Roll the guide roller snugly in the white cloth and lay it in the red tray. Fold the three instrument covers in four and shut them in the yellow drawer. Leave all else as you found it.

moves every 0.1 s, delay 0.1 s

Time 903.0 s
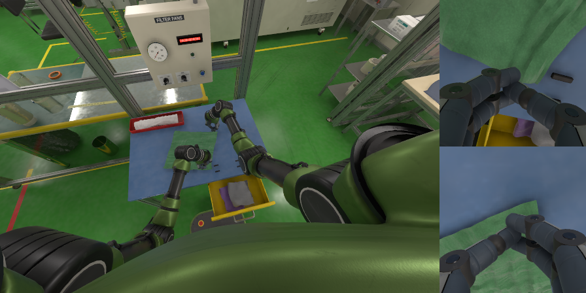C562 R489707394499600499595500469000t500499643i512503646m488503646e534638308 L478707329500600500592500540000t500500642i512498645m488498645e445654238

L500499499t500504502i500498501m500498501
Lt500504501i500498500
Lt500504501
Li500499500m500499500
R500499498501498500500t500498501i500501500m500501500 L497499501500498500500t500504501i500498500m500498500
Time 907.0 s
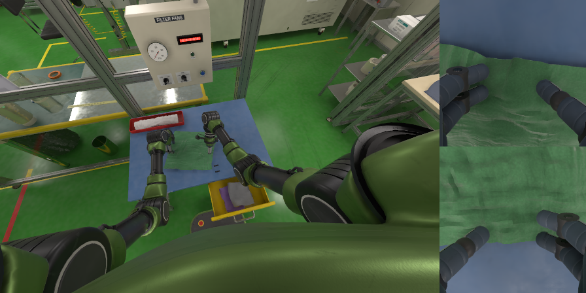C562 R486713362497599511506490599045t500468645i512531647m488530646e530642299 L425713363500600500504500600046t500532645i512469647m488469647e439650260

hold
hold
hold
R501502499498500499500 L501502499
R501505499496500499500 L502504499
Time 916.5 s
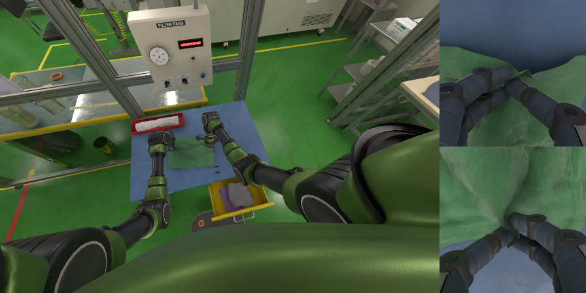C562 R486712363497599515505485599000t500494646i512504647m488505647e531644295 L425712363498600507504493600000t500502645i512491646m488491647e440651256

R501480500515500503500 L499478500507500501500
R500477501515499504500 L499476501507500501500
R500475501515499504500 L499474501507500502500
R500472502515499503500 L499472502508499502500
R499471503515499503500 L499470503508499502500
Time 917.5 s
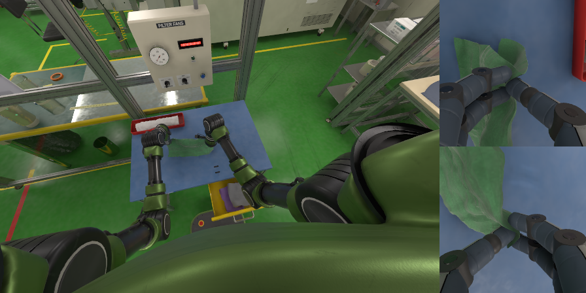C562 R485690368487582555506445583000t500494646i512504647m488504647e539651279 L423690367493595529504471596000t500502645i512490646m488491647e441653249

R490484521506498500500 L491483515505497500500
R489486524504498499500 L489486517505497500500
R488488526503498499500 L488487518505497500500
R488488524503498499500 L488488518505497500500
R492491517503498499500 L492491513
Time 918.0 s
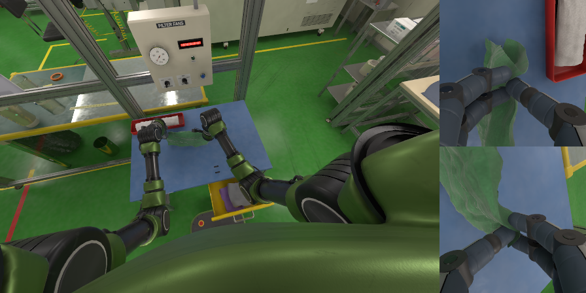C562 R481685376486579560504440580000t500494646i512504647m488504647e534648286 L419684373492593535500465594000t500502645i512490647m488491647e440652254

hold
hold
hold
hold
hold
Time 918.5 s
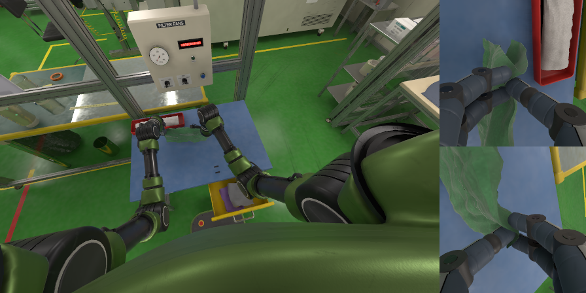C562 R479683380485577562502438578000t500494646i512504647m488504647e533647288 L418683376491593537499463593000t500502645i512490647m488491647e440651255

hold
hold
hold
hold
hold
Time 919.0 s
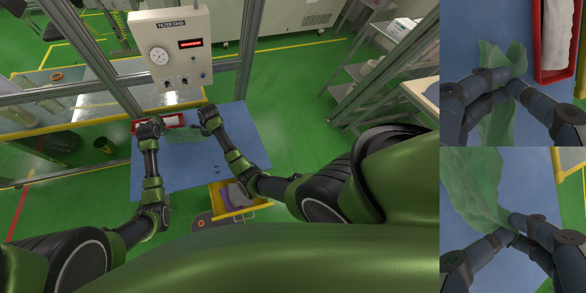C562 R479683380485577562502438578000t500494646i512504647m488504647e533647288 L418683376491593537499463593000t500502645i512490647m488491647e440651255

hold
hold
hold
hold
hold
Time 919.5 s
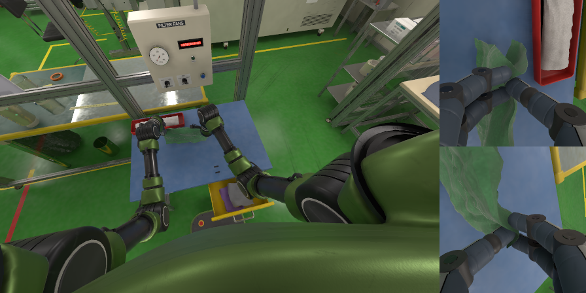C562 R479683380485577562502438578000t500494646i512504647m488504647e533647288 L418683376491593537499463593000t500502645i512490647m488491647e440651255

hold
hold
R500500499 L499500499
R496502500 L495502500
R492505500499500501500 L491505500
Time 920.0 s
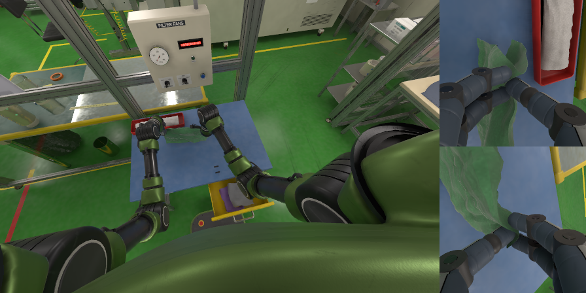C562 R479683380485577562502438578000t500494646i512504647m488504647e533647288 L417683376491593537499463593000t500502645i512490647m488491647e440651255

R490507499 L489507498
R491509496 L490509495
R494509491 L493509491
R497508486 L497508487
R500507483501500500500 L500507483501500501500
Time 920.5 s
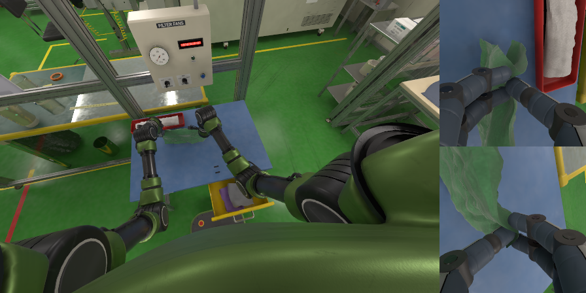C562 R476687378485578561503439579000t500494646i512504647m488504647e532648287 L413687374492593537499463593000t500502645i512490647m488491647e439652254

R502506481 L501506481
R502506480 L502506479502500501500
R502505479501500501500 L502505479
R502505480 L502505479502500501500
R502506480 L502506480
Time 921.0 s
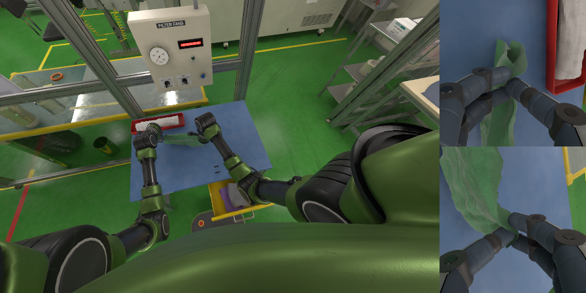C562 R476689371485577562503438578000t500494646i512504647m488504647e535650281 L414689367491592538499461592000t500502645i512490647m488491647e441653245

R502507481501500500500 L502507481502500500500
R502509481 L502509482502500500500
R502510481501500500500 L502510481502500500500
R502511482501500500500 L502511482502500501500
R501511482 L502512482502500501500
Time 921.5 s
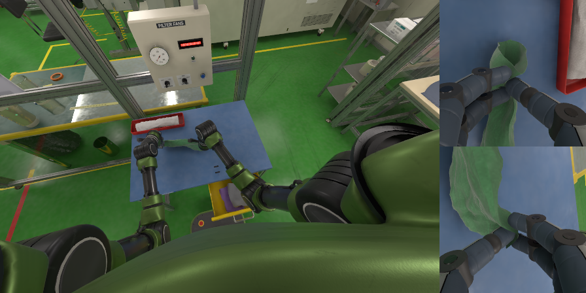C562 R477693364485577563503437578000t500494646i512504647m488504647e539652274 L414693360490591541499459591000t500502645i512490647m488491647e443654237

R501511483501500500500 L502511483
R501508488 L501507488
hold
R501501498
L501500499
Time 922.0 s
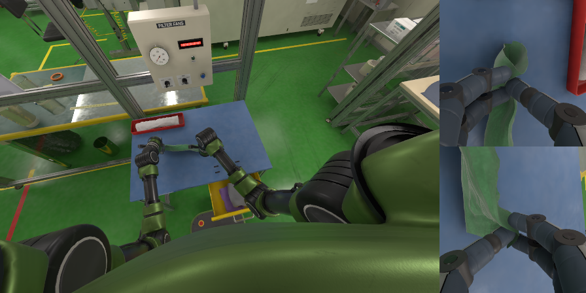C562 R477696359485576563503436577000t500494646i512504647m488504647e541653271 L414696355490590542500458591000t500502645i512490647m488491647e444654232

hold
hold
hold
hold
R501499499
R501499499 L501499499
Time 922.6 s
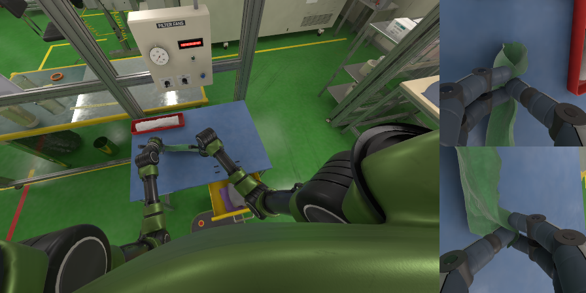C562 R477696359485576563503436577000t500494646i512504647m488504647e541653271 L415696355490590542500458591000t500502645i512490647m488491647e444654232

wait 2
R501502492501499501500 L501502492
R502505485 L501505485
R502508479502499501500 L501507480499500500500
R502508478502500500500 L502508478
R502509479502500500500 L502508479498500499500
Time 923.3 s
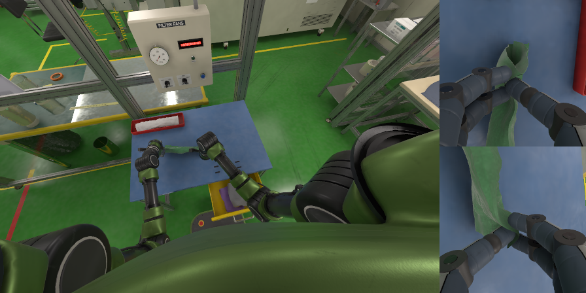C562 R477699353484575564503435576000t500494646i512504647m488504647e544654267 L415698350490590541500458591000t500502645i512490647m488491647e446654228

R501510480 L502510480
R502512481501500500500 L501512482
R502514482501500500500 L501514482500500500500
R502515482 L502515482
R502516483501500501500 L502516482501500501500
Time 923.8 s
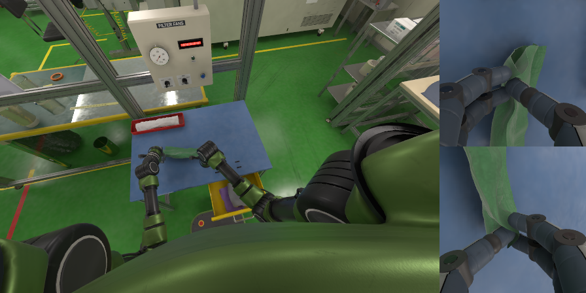C562 R478704345484574566503434575000t500494646i512504647m488504647e549654262 L416704341491591540499459591000t500502645i512490647m488491647e448653221

R501516484 L502517484
R502517485501500501500 L501517485
R501518486 L501518486501500500500
R502519487502500500500 L501518487
R501519487 L501519487502500500500
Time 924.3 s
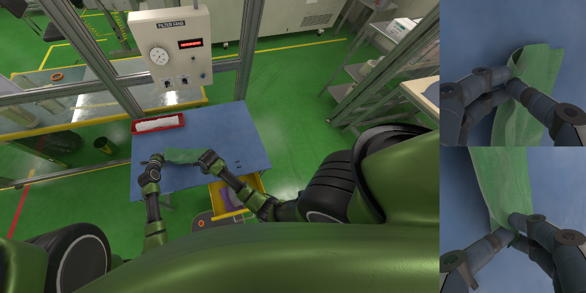C562 R478711340483573567504433574000t500494646i512504647m488504647e552654258 L416711336490590542499458591000t500502645i512490647m488491647e450653217

R501519488 L501519488
R501519488502500501500 L501520488502500501500
R501520490502500501500 L501519490502500501500
R501514493 L500514492
R501507496
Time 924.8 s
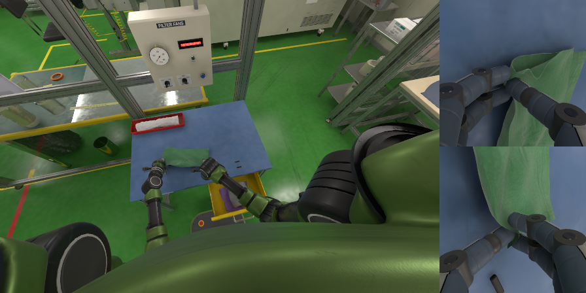C562 R478719336483571569504431572000t500494646i512504647m488504647e554654257 L416719332490589544500456590000t500502645i512490647m488491647e451652214

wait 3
Rt500524486 Lt500478487m500519491
Rt500515491i500489493m500490494 L501499500t500488492i500510494m500511494
Rt500497498i500506498m500506499 L501498500501500500500t500507499i500497499m500497498
Rt500484500i500517500m500517500 Lt500521501i500488500m500487500
Rt500481500i500519500m500519500 L501499499t500523501i500486500m500485500
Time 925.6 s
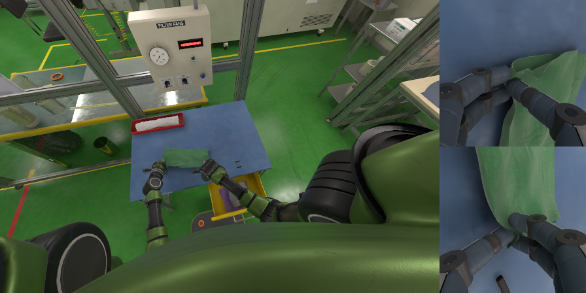C562 R478720336483571569504431572000t500493644i512506646m488506646e555654256 L416719332489589544500455589000t500504643i512490645m488490646e451652214

Rt500483501i500516501m500516501 Li500488501
Rt500493500i500508500m500507500 Lt500507500i500494500m500494500
Rt500494501i500502500
R501500499
Rt500494502
R501499499t500493502 L500498499
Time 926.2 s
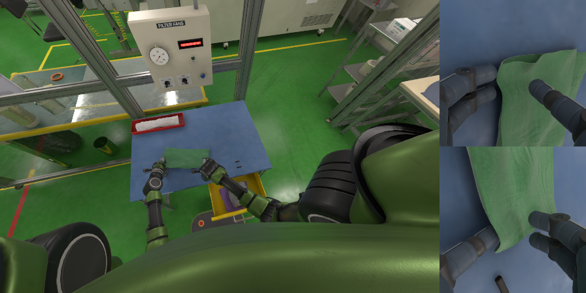C562 R478719336483571569504431572028t500479644i512523647m488523646e555654256 L416720332489589545500455589031t500524645i512477646m488477646e451652214

Li500501500
Rt500493502
R500500498 L501498500
Rt500493501
R501500498 L501498500
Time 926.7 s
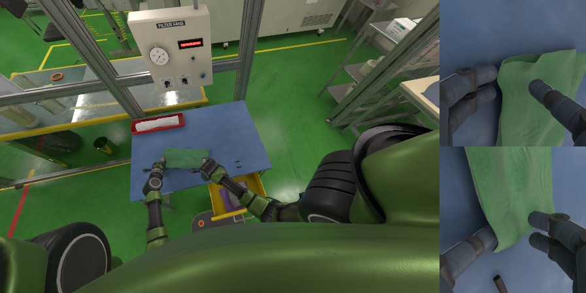C562 R478719336483570569504431572029t500477645i512523647m488523646e555654256 L416719332489589545500455589030t500524645i512477646m488477646e451652214

R501500499 L500498499
R501499499 L500498499
L500498499
hold
Rt500496501
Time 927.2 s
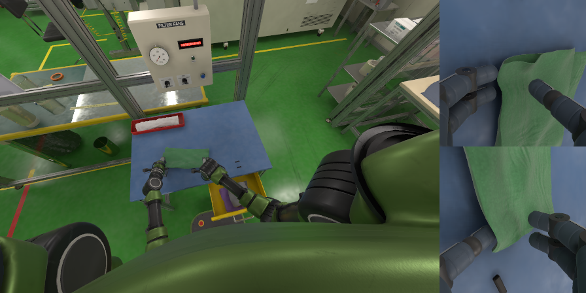C562 R478718336483571569504431572032t500474645i512523647m488523646e555654256 L416719332489589545500455589030t500524645i512477646m488477646e452652214

hold
hold
R502494493t500497501 L500492496498500500500
R503488488 L500485493496500499500
R504481486500501500500t500499501 L499478492494501499500
R504478488499502502500t500503499 L499476492493502500500
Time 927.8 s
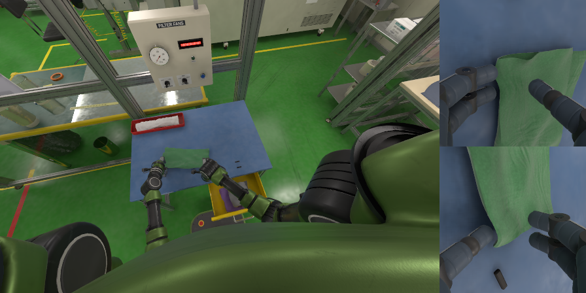C562 R479715333483571569504431572035t500472646i512523647m488523646e557654255 L416715330490590542500458591030t500524645i512477646m488477646e452652213

R504476492497504503500t500504499 L499476494492505501500
R504475497496506505500 L499477496492507502500
R504474500495507505500 L498477499492509501500
R504474503495507505500t500501500 L498478501492509501500
R503481502 L498483501
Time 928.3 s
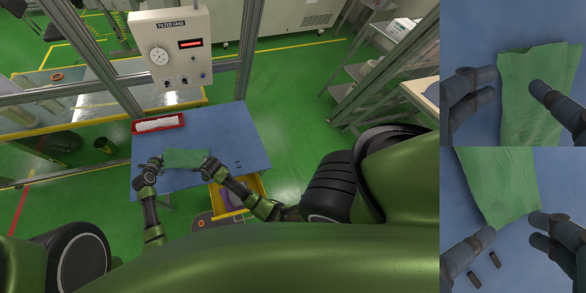C562 R480705332484573566514436575031t500475646i512523647m488523646e558654253 L415705329492594532509469594030t500524645i512477646m488477646e452652215

L500491500497503501500
hold
hold
R500499499
hold
hold
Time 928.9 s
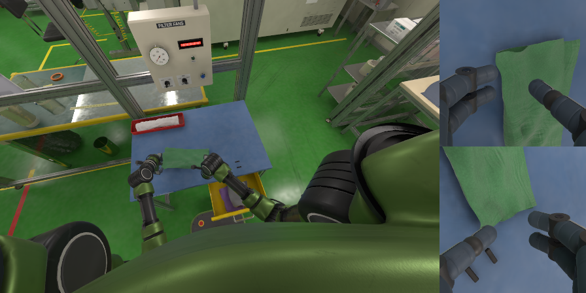C562 R481703332484574565516437576031t500476646i512523647m488523646e558654253 L415703329492595530512471595030t500524645i512477646m488477646e451652216

hold
R500500500 L500500500
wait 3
R509496507497505503500 L505498502498507501500t500505500i500494500m500495500
R518492516494510506500 L510497506496513502500t500513500i500486500m500487500
R525489523492513508500 L514496509494518503500t500514500i500485500m500486500
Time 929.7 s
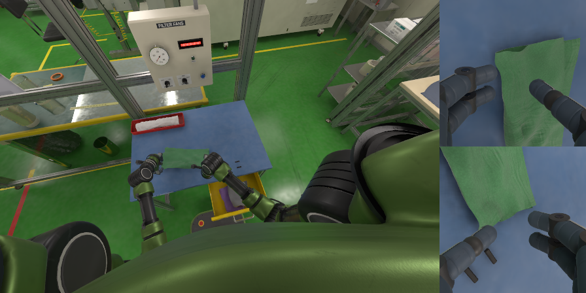C562 R483702334485576564521439577031t500476646i512523647m488523646e558654254 L416703330493596529518473595039t500529645i512473646m488473646e451653218

R527488526491514509500 L516497509494520503500
R527488526491514509500 L516496510494520503500
R527488526491515509500 L516496509493520502500
R527488525491515508500 L515495509493520503500
R527488525491515508500 L515496509493520503500
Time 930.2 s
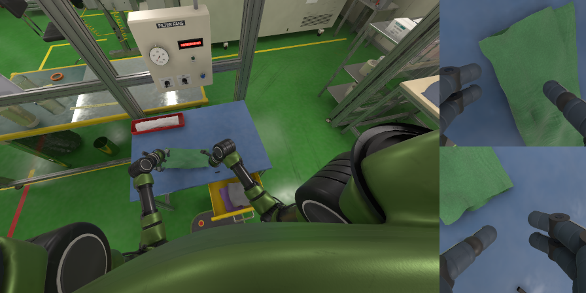C562 R494697345487582556544454577031t500476646i512523647m488523646e554654255 L423702334496598521545483588059t500539645i512462646m488462646e447654226

R527488526491514508500 L515497509494520503500
R527489527492514508500 L515497510494520502500
R526491527491515507500 L515498509494519502500
R524492529492517507500 L514499508495518501500
R523493530491518506500 L514500507496518501500
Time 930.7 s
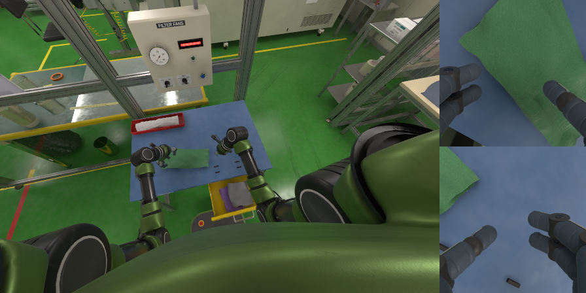C562 R505693356489587547564470571030t500476646i512523647m488523646e550654262 L429701338497599513568493573059t500539645i512462646m488462646e443654235

R522493531492519505500 L514502507496517500500
R522494531491519505500 L514502507496517500500
R521494531491518505500 L514502507496517500500
R521495532491518505500 L515502506497517500500
R522495532491518505500 L515502507497517500500
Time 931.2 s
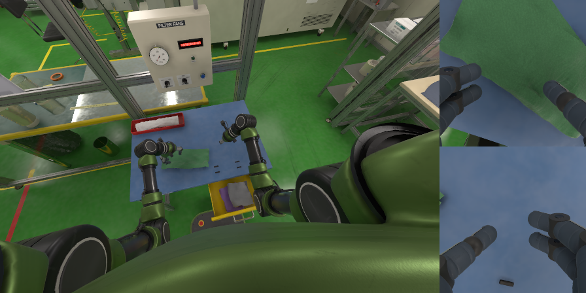C562 R514691369493592538583484554030t500476646i512523647m488523646e548653274 L434702341499600508584496554059t500539645i512462646m488462646e441654243

R522495532492519505500 L514503506497517500500
R522494532492519505500 L514502507496517500500
R521494532492519505500 L514503506496517500500
R521494532491518505500 L514503507496517500500
R521495532491518505500 L513503506497517500500
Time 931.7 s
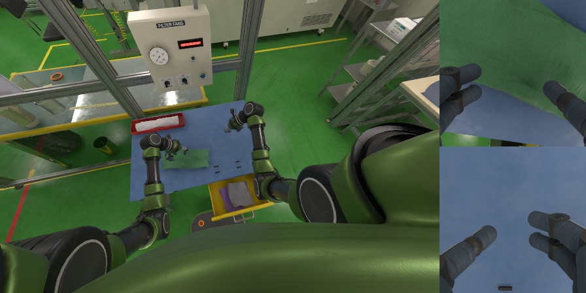C562 R522689383495596527595496531030t500476646i512523647m488523646e549649288 L440704344500600503595499531059t500539645i512462646m488462646e440652252

R520495532491518504500 L512504506497516500500
R518496532492519503500 L511506504498513500500
R516497532493520502500 L509508503499510500500
R514498533493520502500 L507510502499507500500
R513498533493520501500 L505510501500505500500
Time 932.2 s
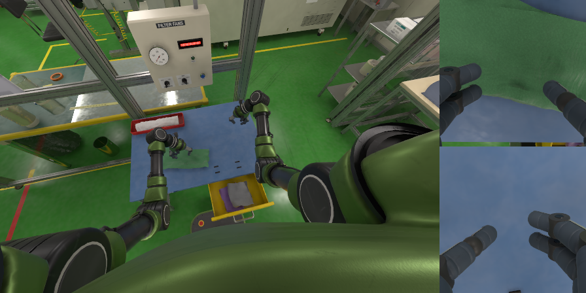C562 R530689396496599516600503504030t500476646i512523647m488523646e551644302 L445707345500600500599500513059t500539645i512462646m488462646e440651257

R512498533493520501500 L505511501500505500500
R511498531494519501500 L504511501500504500500
R508498522496513501500 L503508501500503500500
hold
hold
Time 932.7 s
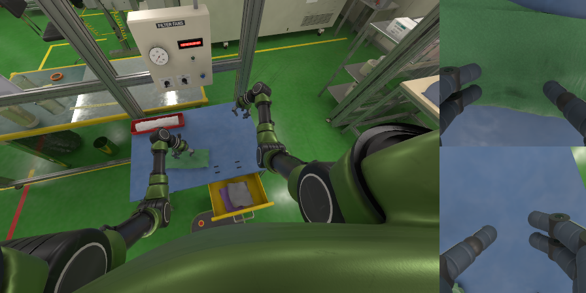C562 R534688407498600508598504480030t500476646i512523647m488523646e552637312 L446711346500600500600500508059t500539645i512462646m488462646e440650259

hold
hold
hold
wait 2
L499499499
R500499499
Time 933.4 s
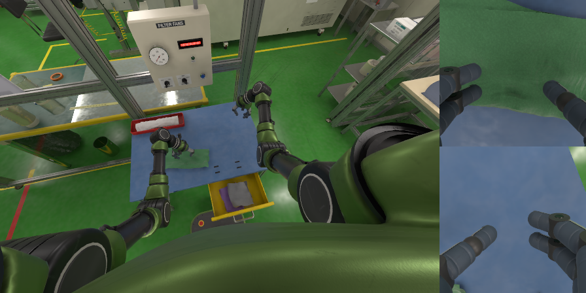C562 R534688408498600509598504481030t500476646i512523647m488523646e552637313 L446711346500600500600500508059t500539645i512462646m488462646e440650259

hold
hold
L500506499
L501513500500501500500
L501519500
L501520501501502500500
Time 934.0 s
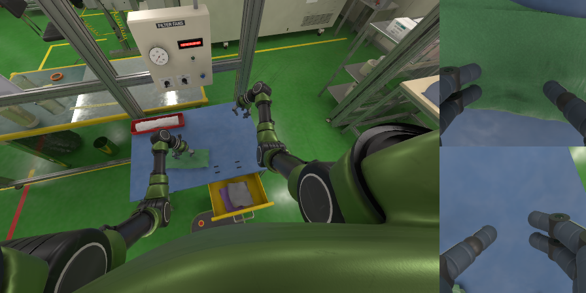C562 R534688408498600509598504481030t500476646i512523647m488523646e552637313 L446715346500600499600500507059t500539645i512462646m488462646e440650260

L501520501
L501519501
L501513500
hold
hold
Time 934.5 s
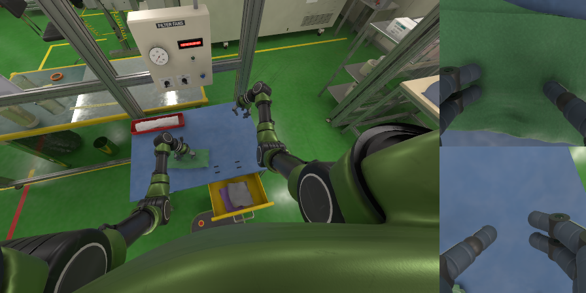C562 R534688408498600509598504481030t500476646i512523647m488523646e552637313 L447721347500600500600500506059t500539645i512462646m488462646e440650261

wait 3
L500500499
L500501499
L500502499
L500503499
L500503499
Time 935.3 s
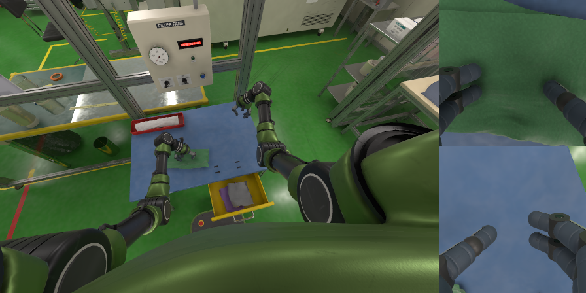C562 R534688408498600509598504481030t500476646i512523647m488523646e552637313 L447722347500600500600500506059t500539645i512462646m488462646e440650261

L500503499
L500503499
Li500500501
hold
hold
Lt500495501i500505501m500505501
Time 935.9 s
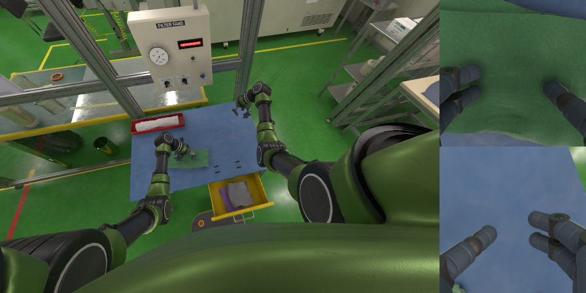C562 R534688408498600509598504481030t500476646i512523647m488523646e552637313 L447722347499600500600501506059t500539645i512462646m488462646e440650262

Li500505500
Lt500495500
Lt500495500i500505500m500505500
Lt500495500i500505500m500505500
Lt500495500i500505500
L500502498t500495500i500505500m500505500
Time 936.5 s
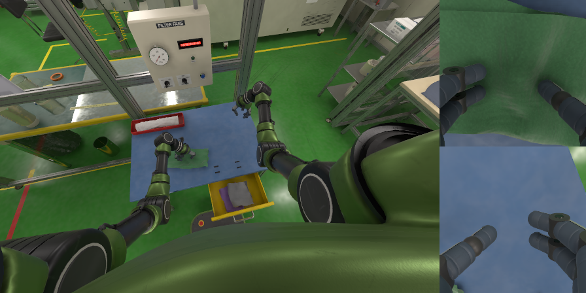C562 R534688408498600509598504481030t500476646i512523647m488523646e552637313 L447722348500600500600500506047t500532646i512468646m488468646e440649262

Lt500495500i500505500m500505500
Lt500495500i500505500m500505500
Lt500495500i500505500m500505500
L500503497t500495500i500505500m500505500
Lt500495500i500505500m500505500
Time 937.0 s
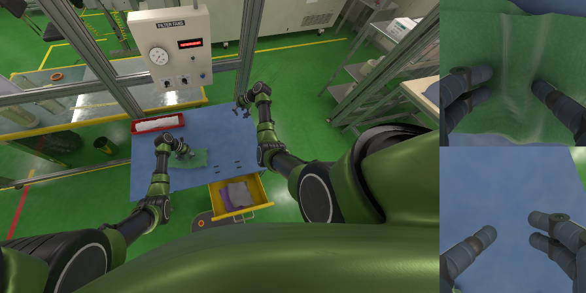C562 R534688408498600509598504481030t500476646i512523647m488523646e552637313 L447722347500600500600500506035t500526646i512474646m488473646e440649262

Lt500495500i500505500m500504500
Lt500495500i500504500m500504500
Lt500495500i500504500m500504500
Lt500495500i500504500m500504500
Lt500495500i500504500m500504500
